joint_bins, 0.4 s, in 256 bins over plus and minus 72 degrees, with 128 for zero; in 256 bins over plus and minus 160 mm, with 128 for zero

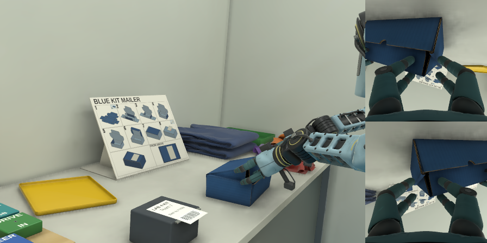R joints -17 46 -42 125 -25 -33 -20, 378 -104 100, 75 39 -53, -30 92 24, 43, tips 18 -29 131, 19 30 132, -19 31 131, -19 -29 131. L joints -25 40 -34 125 -21 -31 -30, 374 107 100, 76 -37 -54, 28 93 -24, 43, tips 19 29 131, 19 -30 131, -19 -32 131, -19 28 131. Torso joints 791. Base. Camera 55 1121 392, 47 -87 -15, -87 -48 6

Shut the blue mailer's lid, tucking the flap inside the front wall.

144 133 120 133 166 108 116 99 128 128 128 128 128 127 128 127 128 128 128 128 143 135 121 133 161 104 120 93 127 128 128 128 128 128 128 129 128 128 129 128 128 128 128 128
